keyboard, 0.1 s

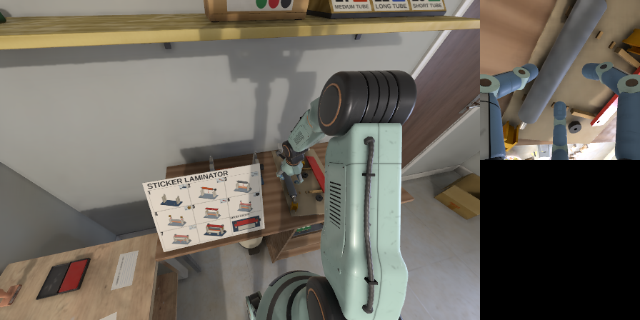R 258 649 507, 19 96 19, 98 -21 8, 61, tips 0 -38 147, 34 19 147, -33 19 146. Base. Camera 715, 0 72 69, 100 0 0

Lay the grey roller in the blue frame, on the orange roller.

> d1 f6 w1
